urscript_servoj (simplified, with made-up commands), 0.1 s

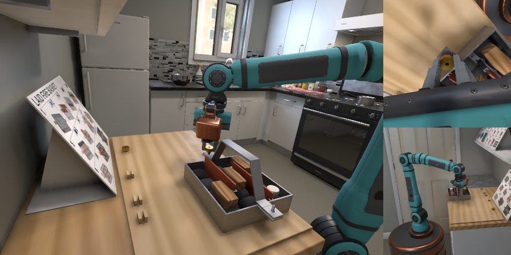R joints 19 -11 112 0 79 -84, 516 -154 88, 0 0 -100, -91 42 0, 25. Camera 716 420 355, -22 -92 -32, -98 20 7
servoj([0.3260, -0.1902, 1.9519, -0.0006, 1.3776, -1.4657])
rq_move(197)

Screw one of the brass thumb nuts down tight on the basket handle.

servoj([0.3253, -0.1896, 1.9614, -0.0010, 1.3663, -1.4650])
rq_move(228)
